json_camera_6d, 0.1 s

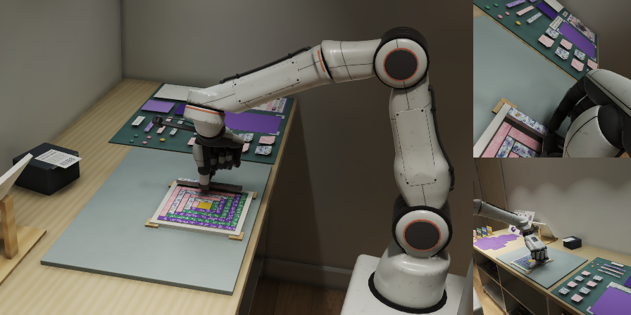R -71 66 1586, -5 90 44, 21 -42 88, 1, tips 24 49 155, 26 79 157, 10 64 89, -14 60 80, -31 59 73. Base. Camera 782, 6 -90 -43
{"arm": {"position": [-0.071, 0.066, 1.586], "rotation": [-0.976, -0.138, 0.167, 0.210, -0.417, 0.884], "gripper": 0.001, "thumb": [0.024, 0.049, 0.155], "index": [0.026, 0.079, 0.157], "middle": [0.010, 0.064, 0.089], "ring": [-0.014, 0.060, 0.080], "little": [-0.031, 0.059, 0.073]}, "base": [0.000, 0.000, 0.000]}

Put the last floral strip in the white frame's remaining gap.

{"arm": {"position": [-0.071, 0.068, 1.588], "rotation": [-0.976, -0.137, 0.168, 0.210, -0.416, 0.885], "gripper": 0.000, "thumb": [0.025, 0.056, 0.152], "index": [0.027, 0.072, 0.154], "middle": [0.010, 0.064, 0.088], "ring": [-0.015, 0.062, 0.079], "little": [-0.030, 0.059, 0.073]}, "base": [0.000, 0.000, 0.000]}
